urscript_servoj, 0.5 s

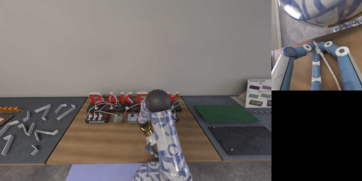R joints -14 38 1 124 160 -66 173, 274 -21 17, -58 -48 -66, 52 42 -75, 11, tips 0 -12 147, 13 5 147, -13 6 147. Torso joints 524. Base. Camera 28 149 717, 82 -2 -58, -2 -100 0
servoj([-0.2514, 0.6611, 0.0197, 2.1615, 2.7868, -1.1451, 3.0211])
rq_move(236)
set_thumb([0.000, -0.012, 0.147])
set_index([0.013, 0.005, 0.147])
set_middle([-0.013, 0.006, 0.147])
set_torso([0.524])
set_base([0.000, 0.000, 0.0000])

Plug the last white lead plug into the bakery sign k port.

servoj([-0.2503, 0.6039, 0.0219, 2.1704, 2.7948, -1.1904, 3.0038])
rq_move(255)
set_thumb([0.000, -0.013, 0.147])
set_index([0.007, 0.007, 0.146])
set_middle([-0.006, 0.006, 0.146])
set_base([0.000, 0.000, -0.0001])
